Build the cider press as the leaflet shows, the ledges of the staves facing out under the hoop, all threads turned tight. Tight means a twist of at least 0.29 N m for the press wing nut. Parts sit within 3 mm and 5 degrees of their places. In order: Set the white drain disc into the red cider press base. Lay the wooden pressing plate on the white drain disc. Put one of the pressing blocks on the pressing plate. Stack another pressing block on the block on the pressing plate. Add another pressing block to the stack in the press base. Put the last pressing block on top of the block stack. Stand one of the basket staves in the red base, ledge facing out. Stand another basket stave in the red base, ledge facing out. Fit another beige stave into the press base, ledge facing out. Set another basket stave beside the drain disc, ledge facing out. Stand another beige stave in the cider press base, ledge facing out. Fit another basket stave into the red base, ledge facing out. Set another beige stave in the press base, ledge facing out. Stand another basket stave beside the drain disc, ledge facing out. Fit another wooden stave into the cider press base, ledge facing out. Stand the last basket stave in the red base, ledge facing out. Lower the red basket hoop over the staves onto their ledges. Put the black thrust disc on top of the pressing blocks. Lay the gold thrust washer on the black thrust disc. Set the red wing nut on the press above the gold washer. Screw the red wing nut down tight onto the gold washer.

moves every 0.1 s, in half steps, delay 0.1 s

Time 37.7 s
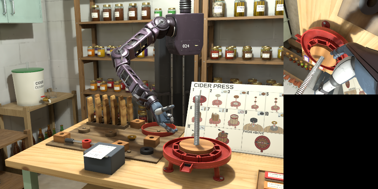C512 R528584536571490431507599492081t513490603i520589605m505588606r492534555l482533550e474532623

R499498509501488506500t500504501i500495501m500496500
R491496521506468513500t500506502i500495501
R484494532507450522500t500506501i500496500m500496500
R480496537509440527500i501500499m500496500
R483498541505436529500t500502500i501502499m500496500
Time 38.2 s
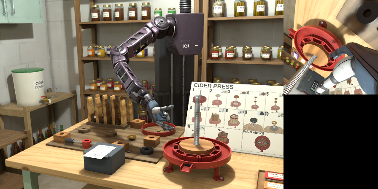C512 R526584541586500449498600496075t512495605i519580607m505585606r492534555l482533550e473530623

R484502540502434530500t500501500i501503498m500496500
R485504541500434529500i500503498
R488506540498434529500t500501499i500504498
R487506542495434530500t500502499i500508498
R487506542493432529500t500503501i500505499m500497500
